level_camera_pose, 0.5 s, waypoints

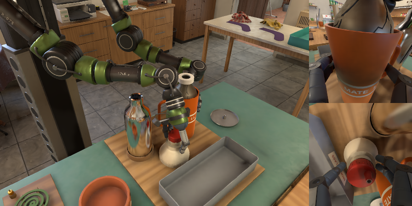R 68 569 549, 0 100 0, -45 0 89, 70, tips 0 -44 145, 12 43 147, -12 43 146. L 106 517 684, -5 19 -98, -100 0 5, 96, tips 0 55 145, 12 -58 146, -12 -58 146. Base. Camera 1520, -1 59 81, 100 1 0
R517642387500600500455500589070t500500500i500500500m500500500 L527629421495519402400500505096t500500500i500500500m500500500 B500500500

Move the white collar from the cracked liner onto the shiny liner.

R517604387500600500448500585073t500498500i500501500m500502500 L526629421495519402400500505081t500473499i500524500m500524500
